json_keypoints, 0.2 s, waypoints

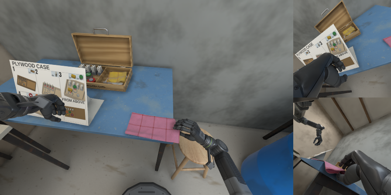R 408 -153 10, 41 87 -26, 11 23 97, 20, tips 15 27 125, 21 63 126, 4 62 126, -13 63 122, -28 64 109. L 376 343 178, 0 0 -100, -100 -8 0, 16, tips 15 -31 124, 21 -62 125, 4 -63 125, -13 -63 121, -28 -65 109. Base. Head 0 42. Camera 112 1 560, 69 0 -72, 0 -100 0
{"right": {"points": [358.4, -258.4, 41.2, 405.4, -158.1, -9.2, 409.8, -148.7, 29.7], "thumb": [15.3, 27.2, 124.7], "index": [20.9, 63.1, 125.5], "middle": [3.8, 61.8, 125.7], "ring": [-12.6, 63.5, 121.7], "little": [-27.6, 63.8, 109.0]}, "left": {"points": [376.0, 342.9, 298.1, 357.9, 341.3, 178.1, 394.2, 344.3, 178.1], "thumb": [15.0, -31.1, 124.0], "index": [20.9, -62.2, 125.3], "middle": [4.3, -62.7, 125.4], "ring": [-12.6, -62.7, 121.5], "little": [-27.6, -64.7, 109.0]}, "base": [0.0, 0.0, 0.000], "head": [-0.001, 0.732]}

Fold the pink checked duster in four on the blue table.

{"right": {"points": [358.0, -259.8, 42.9, 405.5, -158.4, -2.9, 408.9, -151.2, 26.8], "thumb": [15.3, 32.2, 124.7], "index": [20.9, 58.2, 125.5], "middle": [3.8, 55.8, 125.7], "ring": [-12.6, 58.5, 121.7], "little": [-27.6, 58.8, 109.0]}, "left": {"points": [376.1, 342.9, 298.1, 358.0, 341.3, 178.1, 394.3, 344.3, 178.1], "thumb": [15.5, -30.4, 124.5], "index": [20.9, -61.9, 125.7], "middle": [4.3, -62.8, 125.4], "ring": [-12.9, -63.0, 121.6], "little": [-27.5, -64.8, 108.9]}, "base": [0.0, -0.1, 0.000]}
